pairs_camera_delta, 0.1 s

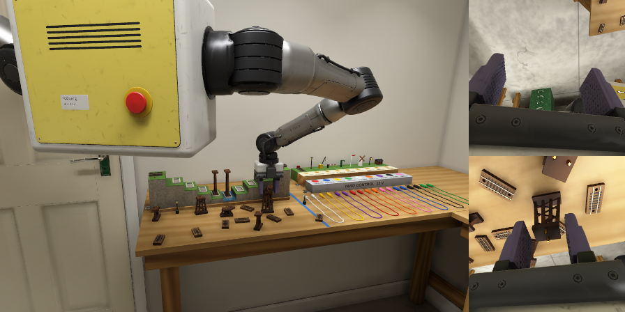R 122 121 1007, 0 97 23, 99 -3 12, 43. L -555 -365 844, 0 97 24, 99 4 -16, 94. Base. Camera 444, 0 -97 -24

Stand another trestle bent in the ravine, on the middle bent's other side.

R: position x=+0 y=+0 z=+0 grip=-40 | base forward=+0 left=+0 turn_left=+0.0
